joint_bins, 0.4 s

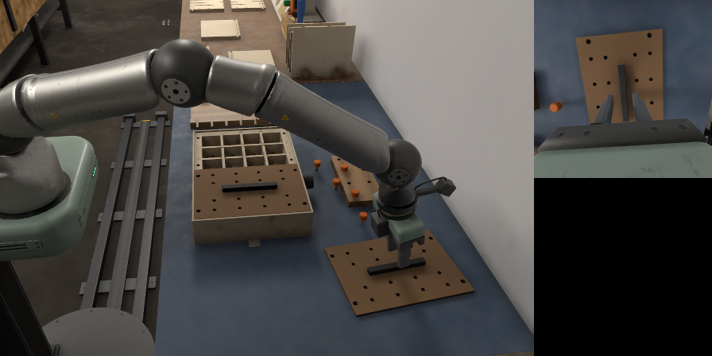R joints 21 64 9 54 -5 51 -21, 748 -202 809, 20 2 -98, 10 -100 0, 34. Torso joints 482. Base. Camera 402 -780 1458, 12 79 -60, 99 -14 1

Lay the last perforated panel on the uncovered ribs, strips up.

128 132 128 127 128 125 128 78 128 128 128 128
